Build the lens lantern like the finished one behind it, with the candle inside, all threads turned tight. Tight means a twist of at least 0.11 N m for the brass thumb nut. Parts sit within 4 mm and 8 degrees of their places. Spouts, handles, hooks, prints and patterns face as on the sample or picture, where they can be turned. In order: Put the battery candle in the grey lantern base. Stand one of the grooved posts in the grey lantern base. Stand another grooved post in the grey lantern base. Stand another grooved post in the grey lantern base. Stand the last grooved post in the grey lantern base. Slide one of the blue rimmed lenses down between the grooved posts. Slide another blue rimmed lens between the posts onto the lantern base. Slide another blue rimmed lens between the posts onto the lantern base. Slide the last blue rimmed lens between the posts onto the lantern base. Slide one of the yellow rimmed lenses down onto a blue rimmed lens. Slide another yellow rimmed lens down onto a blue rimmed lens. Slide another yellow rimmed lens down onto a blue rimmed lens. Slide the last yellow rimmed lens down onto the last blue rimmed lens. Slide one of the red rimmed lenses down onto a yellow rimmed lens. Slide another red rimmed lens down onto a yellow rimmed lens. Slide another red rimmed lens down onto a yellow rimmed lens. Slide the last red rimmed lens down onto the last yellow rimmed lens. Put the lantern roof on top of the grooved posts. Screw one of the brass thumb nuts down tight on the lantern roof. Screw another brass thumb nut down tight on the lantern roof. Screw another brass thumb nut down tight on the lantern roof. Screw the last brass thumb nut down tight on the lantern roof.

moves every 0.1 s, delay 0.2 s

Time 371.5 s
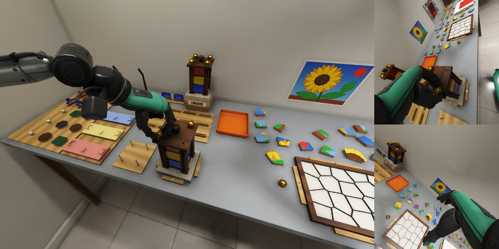C543 R602514296500600500513500599096t515488623i521606624m504606625r487607622l472604602e628526220 L479572314499600500404499473014t516468624i524437625m506440624r490458556l478458551e385525266 E509533

L502501498499559501500i499509497m500499500
L502501498499560501500t499495498e537497539
L501501499499560501500t502495498m500502499
L500500499500560501500t503494498
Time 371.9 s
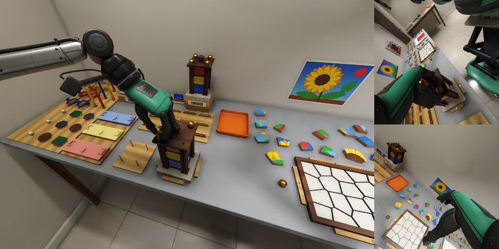C543 R602514296500600500513500599096t515488623i521606624m504606625r487607622l472604602e628526220 L480572314501600500419501559013t512467623i525437625m506440624r490457556l478458551e394527279 E509533

L500500499500560501500t503492498i498508498m500503499e544498530
L500500499500559501500e545491525
L500500499500559501500
L500500499500557500500t504492499e537490514
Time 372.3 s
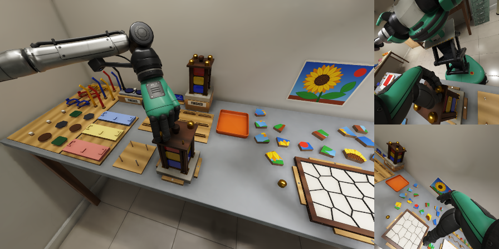C543 R602514296500600500513500599096t515488623i521606624m504606625r487607622l472604602e628526220 L480572314500600499489501599013t512467623i524437625m506440624r490457556l478458551e412525291 E509533

L500500500500549500500t504494499i499507498m500501500e530481507
L499500500500538501500t504492498i499508498e523472501
L499500500501523501500m500502500
hold
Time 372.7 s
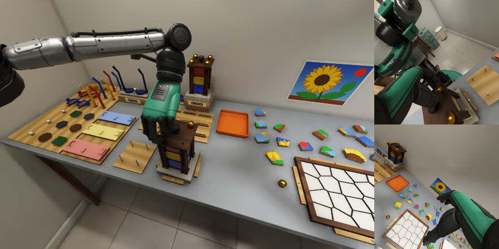C543 R602514296500600500513500599096t515488623i521606624m504606625r487607622l472604602e628526220 L480572314500600499549501587014t513467624i524438625m506440625r490457556l478458551e424519296 E509533

Lt504491498
hold
hold
hold
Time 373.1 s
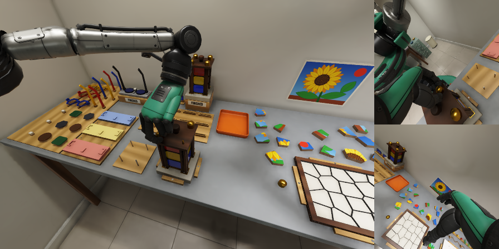C543 R602514296500600500513500599096t515488623i521606624m504606625r487607622l472604602e628526220 L480572314499600499553501585013t514467624i525438626m506441625r490457556l478458551e425517295 E509533

hold
L498497501t503493498i498507498m500501499
L498493500500497500500t501497499i499503499e498494497
L498490500500487500500t500501500i500499500m500499500e495495497
L500489500500474499500m500499500e489496495
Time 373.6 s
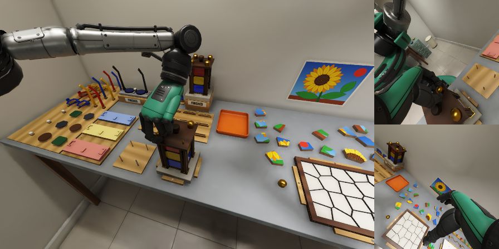C543 R602514296500600500513500599096t515488623i521606624m504606625r487607622l472604602e628526220 L480571313499600499551502586015t513469624i524437626m506440625r490457556l478458551e425516295 E509533

L500494501501458499500t500502500i501497500m500498500e481498493
L499498501500447500500t501504500i500496500m500494500r500500503l500501501e471501489
L499498501500442500500t501504500r500501504l501502505
L499499500500441499500r500504505l501501504e458504480
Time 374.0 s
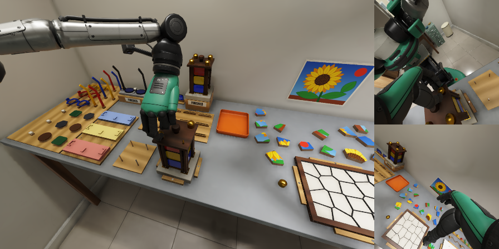C543 R602514296500600500513500599096t515488623i521606624m504606625r487607622l472604602e628526220 L480568314499600500504500600019t514470624i525435625m506437625r490457557l478459551e419515292 E509533

L499499500500440499500r500502505l501502504e455500473
L499499499500440499500r500500504l500501504
L499499499500441499500r500499503l500501504e457501465
L499500499500441499500r500500502
